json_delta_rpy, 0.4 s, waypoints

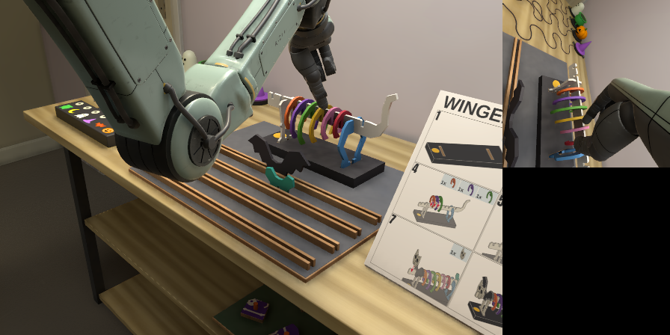R 594 364 172, 32 -14 -94, 39 92 -1, 14, tips 19 33 149, 20 79 150, 8 52 90, -13 48 80. Base. Camera 108 -402 464, 36 82 -44, 91 -41 -1

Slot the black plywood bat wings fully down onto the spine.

{"arm": {"position": {"x": -36.3, "y": 4.8, "z": -29.7}, "rotation": {"roll": 2.7, "pitch": -1.9, "yaw": -24.1}, "thumb": {"thumb_x": 0.0, "thumb_y": 0.1, "thumb_z": 0.0}, "index": {"index_x": -0.1, "index_y": -0.4, "index_z": 0.0}, "middle": {"middle_x": -0.1, "middle_y": 0.0, "middle_z": 0.2}, "ring": {"ring_x": 0.0, "ring_y": -0.1, "ring_z": -0.3}}}
